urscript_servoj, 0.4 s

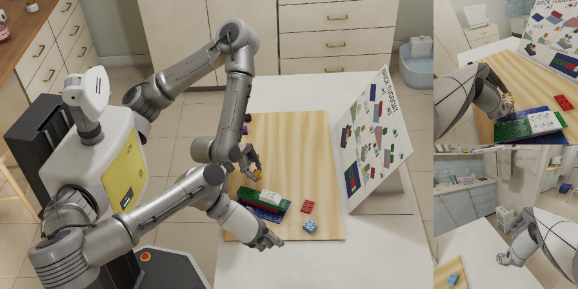R joints 125 72 -102 118 -106 66 -50, 601 -153 251, 37 43 -82, 76 -65 0, 33, tips 13 17 134, 16 85 135, 7 47 80, -11 43 71. L joints 120 45 -111 128 -95 93 16, 475 181 95, 45 -1 -89, -5 -100 -1, 15, tips 15 -27 134, 17 -67 136, 7 -48 68, -11 -47 60. Torso joints 601. Camera 790 -843 1216, -29 68 -68, 95 29 -11
servoj([2.1769, 1.2544, -1.7758, 2.0578, -1.8495, 1.1437, -0.8697]) # right
rq_move(173) # right
set_thumb([0.013, 0.017, 0.134]) # right
set_index([0.016, 0.085, 0.135]) # right
set_middle([0.007, 0.047, 0.080]) # right
set_ring([-0.011, 0.043, 0.071]) # right
servoj([2.0889, 0.7904, -1.9394, 2.2373, -1.6514, 1.6238, 0.2723]) # left
rq_move(218) # left
set_thumb([0.015, -0.027, 0.134]) # left
set_index([0.017, -0.067, 0.136]) # left
set_middle([0.007, -0.048, 0.068]) # left
set_ring([-0.011, -0.047, 0.060]) # left
set_torso([0.601])

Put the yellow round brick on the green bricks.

rq_move(174) # right
set_middle([0.007, 0.047, 0.079]) # right
servoj([2.0789, 0.6658, -1.8826, 2.2262, -1.6733, 1.6163, 0.2853]) # left
rq_move(254) # left
set_thumb([0.019, -0.063, 0.120]) # left
set_index([0.023, -0.032, 0.119]) # left
